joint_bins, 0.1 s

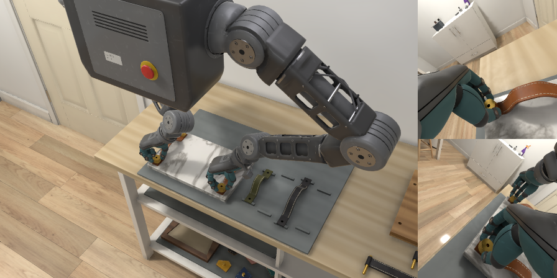R joints 5 60 -84 121 38 -29 -40, 69 -126 52, -1 0 -100, -21 98 0, 16, tips 9 31 123, 25 61 125, 6 65 125, -11 43 56. L joints 41 17 -126 109 52 -100 -135, 68 131 52, 0 0 -100, 29 -96 0, 15, tips 26 -32 124, 24 -64 125, 5 -61 124, -10 -43 56. Torso joints 553. Base. Camera -665 -621 1094, 59 43 -69, 54 -84 -6

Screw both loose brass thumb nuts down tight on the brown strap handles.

121 128 133 128 119 132 139 3 129 127 129 128 128 128 128 128 128 128 128 128 129 125 124 128 126 126 123 1 128 128 128 128 128 128 128 128 128 128 128 128 128 128 128 128
